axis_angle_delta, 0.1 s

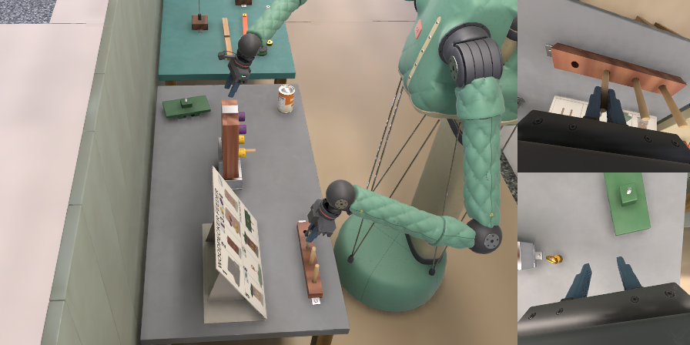R 778 -210 144, 36 9 -93, 23 -97 0, 46. L 549 481 88, 35 1 -94, -4 100 0, 11. Camera 856 1574 1527, -8 -69 -72, -100 8 4

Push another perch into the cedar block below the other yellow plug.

right position: 0.0 0.0 0.0; rotation: 1.00 0.10 -0.02 0.1
left position: 0.0 0.0 0.4; rotation: 0.12 -0.98 0.15 0.1; gripper: 0.0
